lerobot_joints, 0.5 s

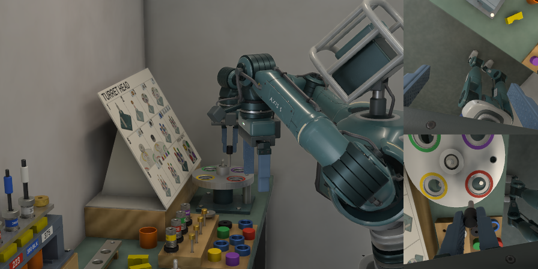R joints 120 63 -103 105 -74 99 -58, 423 -311 1184, 1 0 -100, -98 -19 -1, 17. L joints 159 71 -116 118 129 -115 71, 279 319 1293, -1 0 -100, 34 -94 0, 110. Torso joints 483. Base. Camera 152 1551 1670, 18 -96 -23, -98 -18 -1
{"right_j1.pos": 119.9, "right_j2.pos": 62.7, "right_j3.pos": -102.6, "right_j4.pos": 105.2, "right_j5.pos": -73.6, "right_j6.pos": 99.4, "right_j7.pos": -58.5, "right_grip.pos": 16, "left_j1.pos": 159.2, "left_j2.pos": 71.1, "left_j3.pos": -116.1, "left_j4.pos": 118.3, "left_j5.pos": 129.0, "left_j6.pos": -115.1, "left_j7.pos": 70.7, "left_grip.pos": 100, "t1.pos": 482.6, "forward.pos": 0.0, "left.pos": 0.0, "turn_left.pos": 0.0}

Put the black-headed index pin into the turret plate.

{"right_j1.pos": 121.4, "right_j2.pos": 75.8, "right_j3.pos": -101.3, "right_j4.pos": 109.8, "right_j5.pos": -76.4, "right_j6.pos": 105.1, "right_j7.pos": -65.8, "right_grip.pos": 9, "left_j1.pos": 159.2, "left_j2.pos": 71.2, "left_j3.pos": -116.1, "left_j4.pos": 118.2, "left_j5.pos": 128.9, "left_j6.pos": -115.1, "left_j7.pos": 70.6, "left_grip.pos": 100, "t1.pos": 482.6, "forward.pos": 0.0, "left.pos": 0.0, "turn_left.pos": 0.0}
